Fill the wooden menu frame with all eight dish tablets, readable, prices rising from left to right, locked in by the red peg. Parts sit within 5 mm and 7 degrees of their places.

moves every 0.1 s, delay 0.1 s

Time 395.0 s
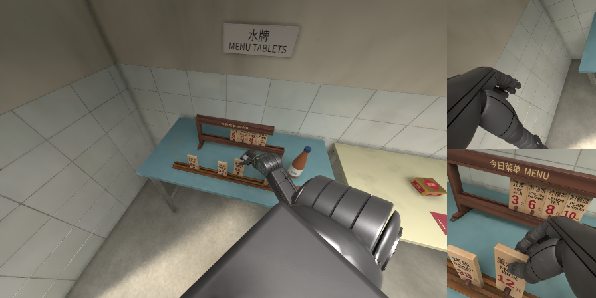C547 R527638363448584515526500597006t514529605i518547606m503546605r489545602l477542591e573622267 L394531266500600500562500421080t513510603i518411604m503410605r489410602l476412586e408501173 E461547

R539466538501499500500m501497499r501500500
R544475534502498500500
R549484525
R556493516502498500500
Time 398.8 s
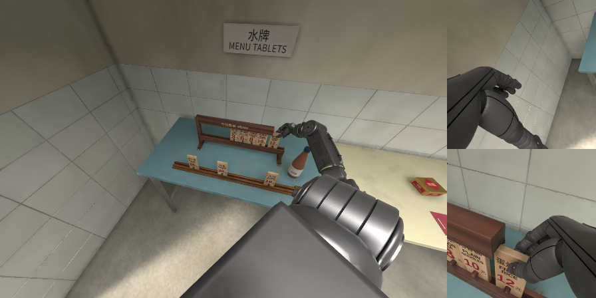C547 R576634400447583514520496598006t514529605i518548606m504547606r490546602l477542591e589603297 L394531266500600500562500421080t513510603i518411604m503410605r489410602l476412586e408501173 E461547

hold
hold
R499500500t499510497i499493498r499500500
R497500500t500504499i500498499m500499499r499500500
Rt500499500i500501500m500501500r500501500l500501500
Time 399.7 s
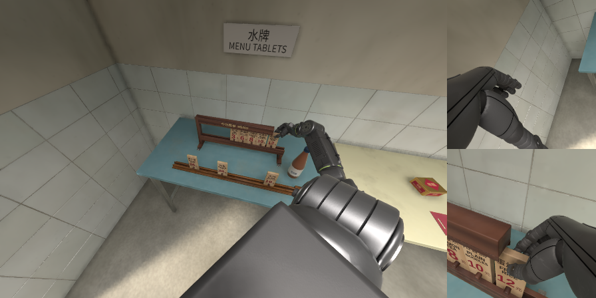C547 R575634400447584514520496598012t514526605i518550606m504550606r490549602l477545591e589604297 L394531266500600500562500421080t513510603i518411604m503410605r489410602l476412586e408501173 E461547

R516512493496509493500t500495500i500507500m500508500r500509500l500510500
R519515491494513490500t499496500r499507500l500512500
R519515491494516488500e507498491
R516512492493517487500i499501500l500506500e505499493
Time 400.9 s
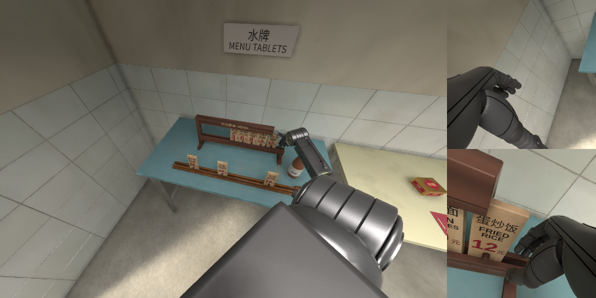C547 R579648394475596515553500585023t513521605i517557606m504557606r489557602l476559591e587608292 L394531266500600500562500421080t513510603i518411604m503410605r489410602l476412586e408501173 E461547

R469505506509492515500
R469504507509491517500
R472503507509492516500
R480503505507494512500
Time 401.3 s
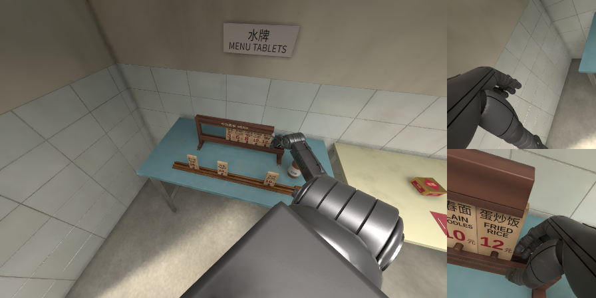C547 R569649396458588521545501589023t513521605i517557606m504557606r489557602l476559591e584611291 L394531266500600500562500421080t513510603i518411604m503410605r489410602l476412586e408501173 E461547

hold
hold
hold
hold
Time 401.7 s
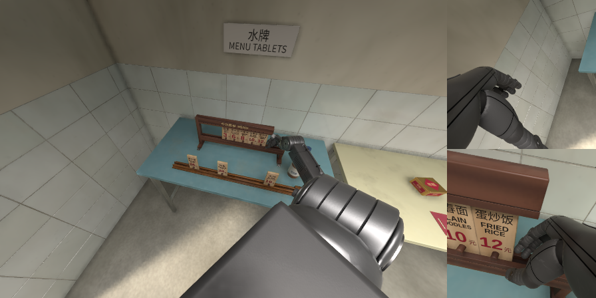C547 R566650397452585523543500590023t513521605i517557606m504557606r489557602l476559591e583611291 L394531266500600500562500421080t513510603i518411604m503410605r489410602l476412586e408501173 E461547

R504493488i501500499
R507486474500499500500
R504478459500497500500
R499473449500493501500
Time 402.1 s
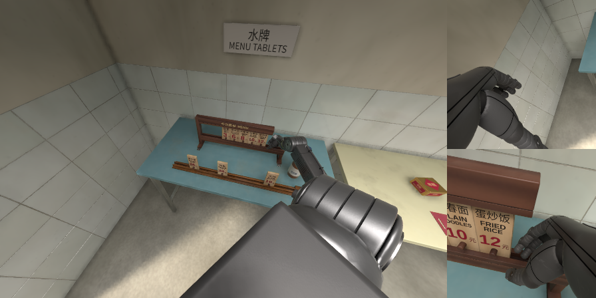C547 R568646391452585522542500591023t513521605i518557605m504557606r489557602l476559591e586611285 L394531266500600500562500421080t513510603i518411604m503410605r489410602l476412586e408501173 E461547

R494474441500490501500
R492478436500488502500e523488446
R493485433500489502500e520487442
R494491432500490502500
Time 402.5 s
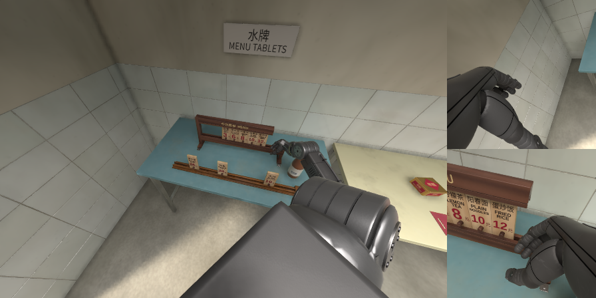C547 R565638369449584517531500595024t513521605i518557605m504558606r489557602l476559591e593609268 L394531266500600500562500421080t513510603i518411604m503410605r489410602l476412586e408501173 E461547

R496498435500493501500
R497505441
R498518454
R498530468
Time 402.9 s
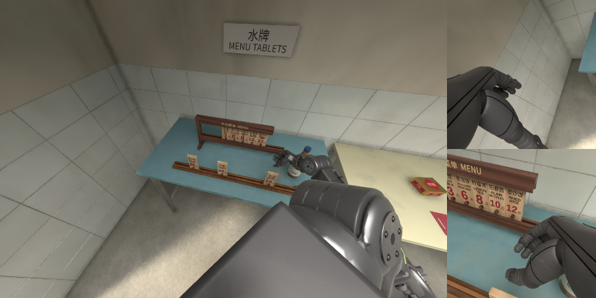C547 R564639353448584515527499596024t513521605i518557605m504558606r489557602l476559591e594606250 L394531266500600500562500421080t513510603i518411604m503410605r489410602l476412586e408501173 E461547

R499536482
R500535491
R500525496
R500514499
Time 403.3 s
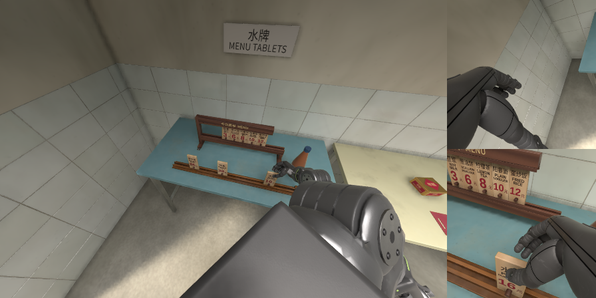C547 R564650348447584515526500596024t513521605i518557605m504558606r489557602l476559591e591607246 L394531266500600500562500421080t513510603i518411604m503410605r489410602l476412586e408501173 E461547

hold
hold
hold
Rt500504500i499499501m500496500r500497500l500497500
Rt500507500i499497501m500494500r500494500l500495500
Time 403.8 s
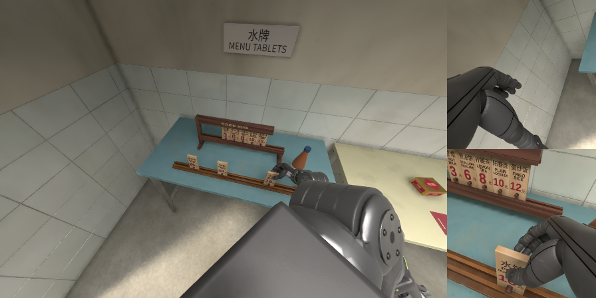C547 R564651348447584514526500596023t513522605i518557605m504557606r489557602l476559591e591608246 L394531266500600500562500421080t513510603i518411604m503410605r489410602l476412586e408501173 E461547

Ri500496500
Rt500507500i500494500m500494500r500494500l501495500
Rt500506500i500494500m500494500r500494500l501495500
Rt500506500i500495500m500494500r500494500l500495500
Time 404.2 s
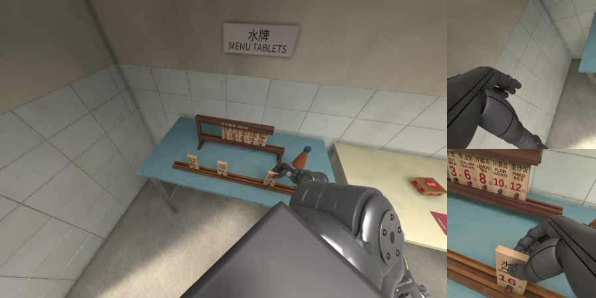C547 R564650349447584514526500596008t513529605i518551606m503549606r489549603l477552591e591608246 L394531266500600500562500421080t513510603i518411604m503410605r489410602l476412586e408501173 E461547

Rt500501499i500494499m500499499r500494500l500496500
Ri500494500r500500499l500496500
Rt500507498i500499500m500497499r500498499l500494500
Rt501513497i500498499m500496499r500497499
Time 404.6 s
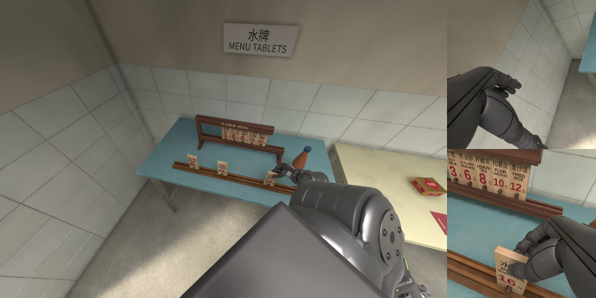C547 R564650349447584514526500596008t513527605i518548606m503548605r489548602l477547592e591608246 L394531266500600500562500421080t513510603i518411604m503410605r489410602l476412586e408501173 E461547

Rt501517496i500496498m500495499r500498499l500496500
Rt501518494i499493497m500495498r501497499
R500499499r501496498
R500486500t501516494m500494497r501496499
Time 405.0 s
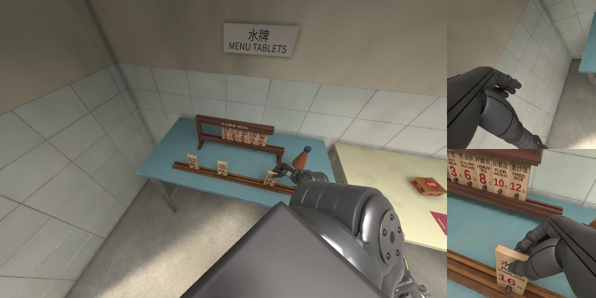C547 R564650348447584514526500596005t513530605i517549606m503548606r489548603l477543592e591608246 L394531266500600500562500421080t513510603i518411604m503410605r489410602l476412586e408501173 E461547

R501470501
R503457510
R507451520
R512452535500499500500
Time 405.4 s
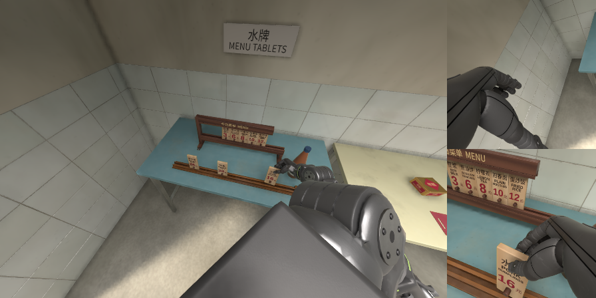C547 R565639351448584514526500596005t514531605i517550606m503548605r490546602l477543592e594605248 L394531266500600500562500421080t513510603i518411604m503410605r489410602l476412586e408501173 E461547

R516456547501498500500
R521464555503497500500
R524472559504496500500t499515495i500491497m501494498
R526485562505496500500
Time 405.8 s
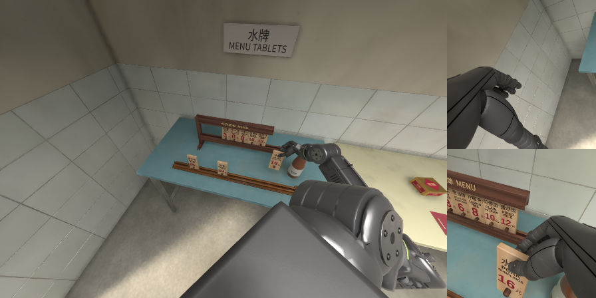C547 R571627367447584514523498597005t514531605i517550606m503548605r490546602l477543592e600601264 L394531266500600500562500421080t513510603i518411604m503410605r489410602l476412586e408501173 E461547

R525496565504496500500
R522505565
R518509563502499500500
R513510555
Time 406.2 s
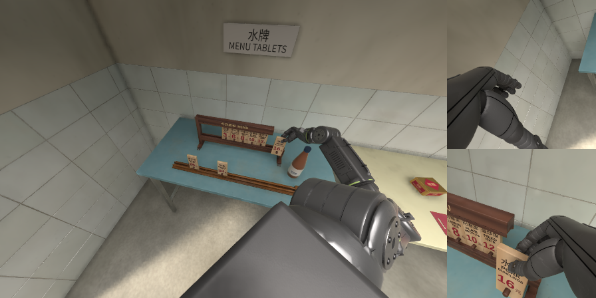C547 R578626387446583514519496598005t514530605i517549606m503547606r490546602l477543592e601597284 L394531266500600500562500421080t513510603i518411604m503410605r489410602l476412586e408501173 E461547

R510509544
R506507527
R503504513
hold
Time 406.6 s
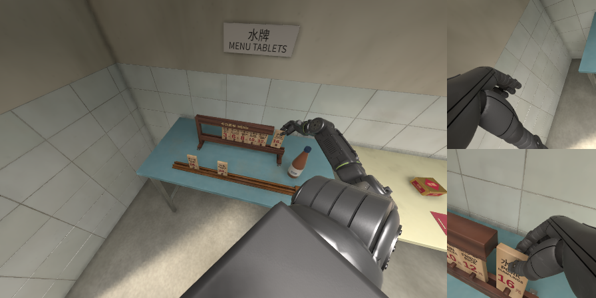C547 R580628399446583515520495598005t514530605i517549606m503547606r490546602l477543592e598595294 L394531266500600500562500421080t513510603i518411604m503410605r489410602l476412586e408501173 E461547

Rt498515495m500494497r500499500
R500501500501500499500
hold
hold
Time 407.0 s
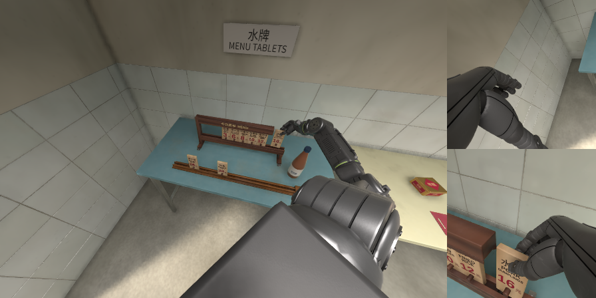C547 R580629399447583515520494598005t513530605i517549606m503547606r489546603l477543592e598595295 L394531266500600500562500421080t513510603i518411604m503410605r489410602l476412586e408501173 E461547

hold
hold
hold
R500500498
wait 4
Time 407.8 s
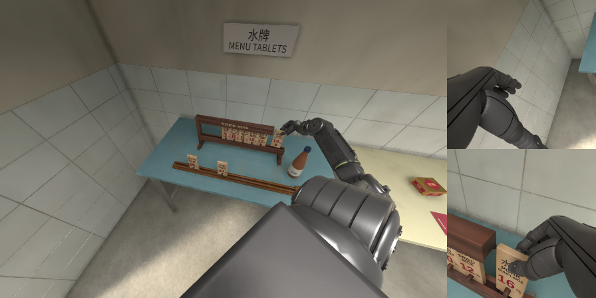C547 R580629399447583516520494598005t513530605i517549606m503547606r489546603l477543592e598595294 L394531266500600500562500421080t513510603i518411604m503410605r489410602l476412586e408501173 E461547

R499501498500498500500
R497502498501494499500t497515495m501493497
R496503498502493498500
R497503499
R498504499
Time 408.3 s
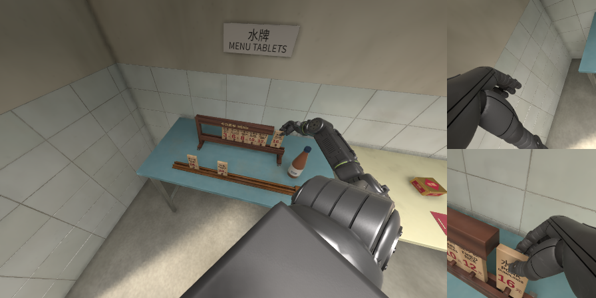C547 R579629398447584514514493599005t512530605i517549606m503547606r489546603l477543592e597595295 L394531266500600500562500421080t513510603i518411604m503410605r489410602l476412586e408501173 E461547

R498505499500499500500
R498507499
R498507500
R499508500
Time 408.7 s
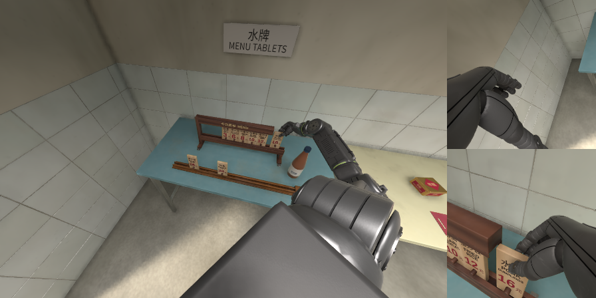C547 R579631398447584513513493599005t512530605i517549606m503547606r489546603l477543592e597596295 L394531266500600500562500421080t513510603i518411604m503410605r489410602l476412586e408501173 E461547

R499508500
R497506500
R495503501
R493501501
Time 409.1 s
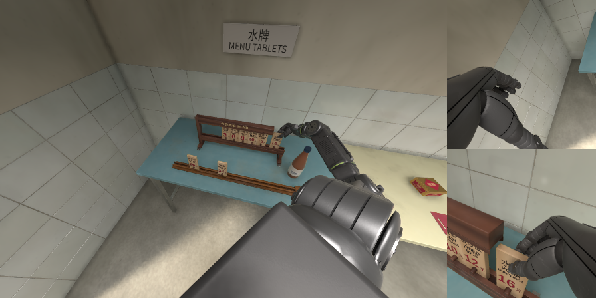C547 R578633399447584513513493599005t512530605i517549606m503547606r489546603l477543592e596597296 L394531266500600500562500421080t513510603i518411604m503410605r489410602l476412586e408501173 E461547

R493500501
R493500501
R494500501
hold
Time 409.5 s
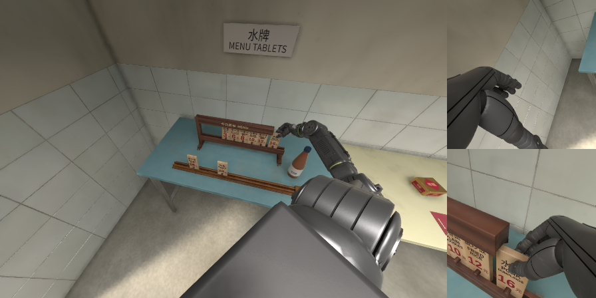C547 R576633399447584513513493599005t512530605i517549606m503547606r489546603l477543592e596597296 L394531266500600500562500421080t513510603i518411604m503410605r489410602l476412586e408501173 E461547

hold
hold
Rt498514495i500493497m501493496
R499500500t499507498i500497499m501497498r500499500
R497500500t500499500i500501500m499500500r500501500
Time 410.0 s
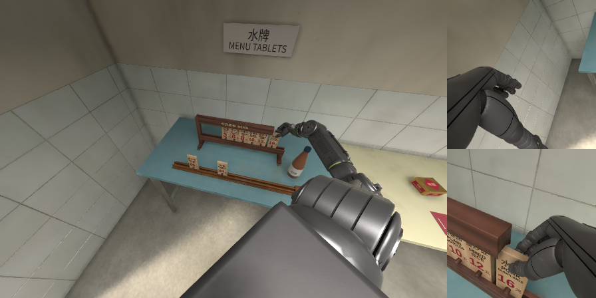C547 R575633400447584513513493599006t512529605i517549605m503547605r489546603l477543592e595597296 L394531266500600500562500421080t513510603i518411604m503410605r489410602l476412586e408501173 E461547

Rm500501500l500501500
R497500500t500498500i500502500m500502500r500502500l500502500
R500501499t499498500i500502500m500502500r500503500l500503500
R503502498500501500500t500497500i500503500m500503500r500504500l500504500
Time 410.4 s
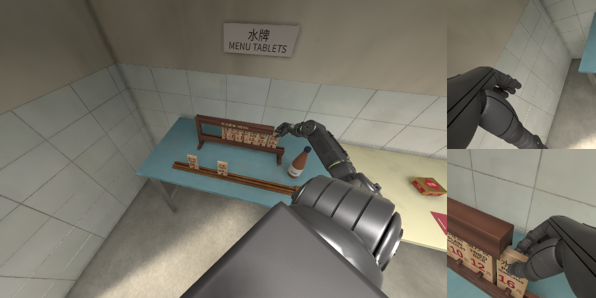C547 R574633400447584513513493599010t513527606i517551606m503549606r489547603l477545592e595597297 L394531266500600500562500421080t513510603i518411604m503410605r489410602l476412586e408501173 E461547

R511507496498505497500t500493499i500508500m500508500r500510499l501509500e506495495
R518513494496511494500i500506500r500508499l500511500
R521515492494516490500t500496499i500504500r500507499l500508500
R520515492493518489500l500507500
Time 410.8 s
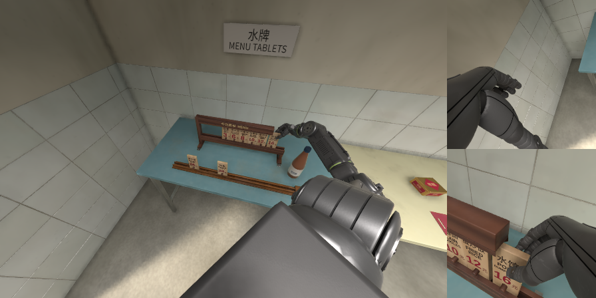C547 R578636399451586514519495598022t513522605i517557606m503556606r489556602l477554592e597596295 L394531266500600500562500421080t513510603i518411604m503410605r489410602l476412586e408501173 E461547

R516512492493519488500i500499500r500501500
R512510493492520488500
R507512493492520488500
R503514492493520489500t500501500
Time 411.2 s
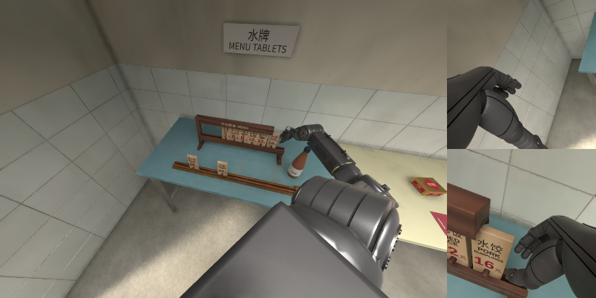C547 R583640396465593515539499592023t513521605i517557606m503557606r489558602l477559592e598596294 L394531266500600500562500421080t513510603i518411604m503410605r489410602l476412586e408501173 E461547

R498519491495516491500
R493522491497511494500
R484521494500504499500
R475516499503499505500
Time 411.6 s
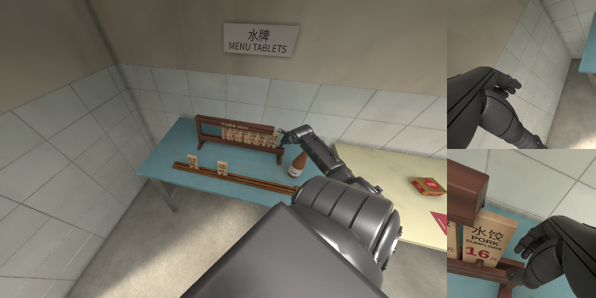C547 R583646394477596515554500584022t513522605i517557606m503557606r489558602l477559592e595600293 L394531266500600500562500421080t513510603i518411604m503410605r489410602l476412586e408501173 E461547

R469511503506494511500
R467506506508492515500
R467505507509491517500
R470504507509491517500
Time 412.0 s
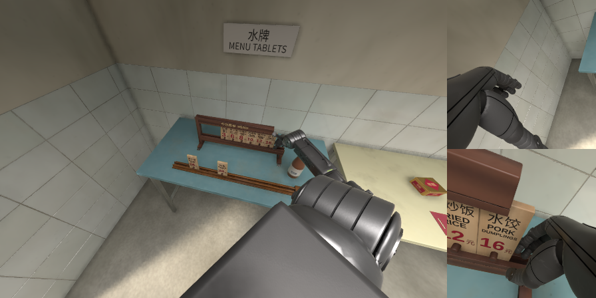C547 R572649396463591519548501588022t513522605i517557606m503557606r489558602l477559592e592603293 L394531266500600500562500421080t513510603i518411604m503410605r489410602l476412586e408501173 E461547

R479503505507494513500
R488501503
hold
hold
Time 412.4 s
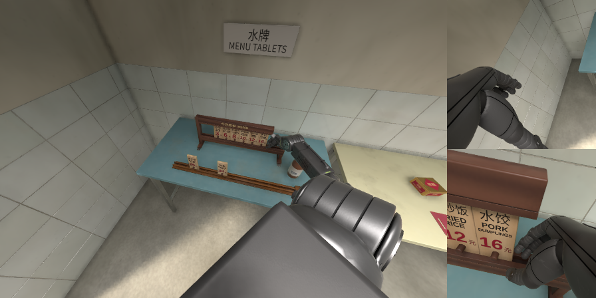C547 R566650397452585522543500590022t513522605i517557606m503557606r489558602l477559592e591605292 L394531266500600500562500421080t513510603i518411604m503410605r489410602l476412586e408501173 E461547

hold
Ri501500500
R502496492i501500499
R506489479
R503480464500497500500e521493467
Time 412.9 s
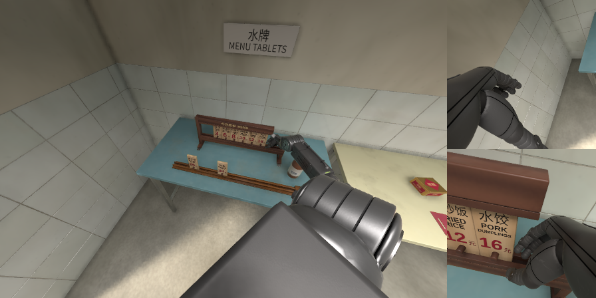C547 R567648395452585523543500590022t513522605i518557605m503557606r489558602l477559592e592605290 L394531266500600500562500421080t513510603i518411604m503410605r489410602l476412586e408501173 E461547

R493473453501494500500e524490461
R475473454501491501500e518493465
R455477462500490501500i500500501
R439485474500491501500
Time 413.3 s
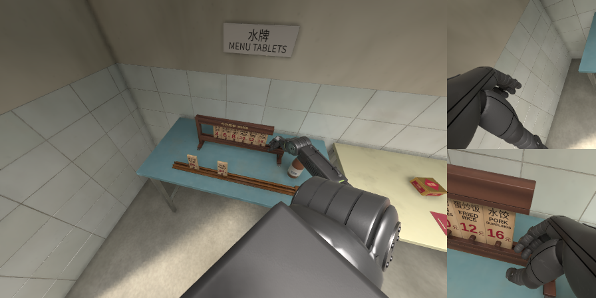C547 R563641383451584521538500593022t513522605i518557605m503557606r489558602l477559592e597603280 L394531266500600500562500421080t513510603i518411604m503410605r489410602l476412586e408501173 E461547

R429492485
R425496492500495501500
R423498495
R423499496500496501500
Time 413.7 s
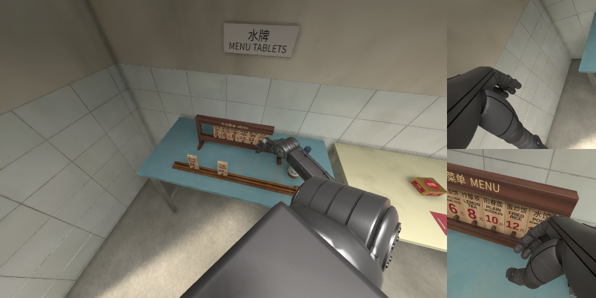C547 R541638378449584517531500595022t513522605i518557606m503557606r489558602l477559592e590609282 L394531266500600500562500421080t513510603i518411604m503410605r489410602l476412586e408501173 E461547

R423499496
R423498497500497501500
R423498497500497501500
R423498497
